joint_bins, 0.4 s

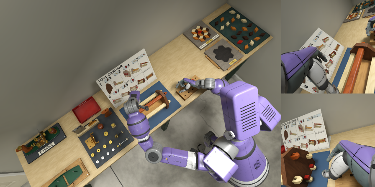R joints 50 35 -20 128 36 -71 80, 521 -84 108, 21 74 -64, 95 -31 -6, 16, tips 15 25 125, 15 69 126, 6 43 74, -10 40 66. L joints 112 39 -48 70 83 -87 -18, 633 216 243, 0 0 -100, -71 70 0, 60, tips 15 4 124, 15 -98 125, 6 -43 74, -10 -40 66. Torso joints 389. Base. Camera 287 411 1349, 31 -20 -93, -70 -71 -8

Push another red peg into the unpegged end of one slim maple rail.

128 128 128 128 128 128 128 42 128 128 128 128 128 128 128 128 128 128 128 128 128 128 128 128 128 128 128 158 128 128 128 128 128 128 128 128 128 128 128 128 128 130 149 83
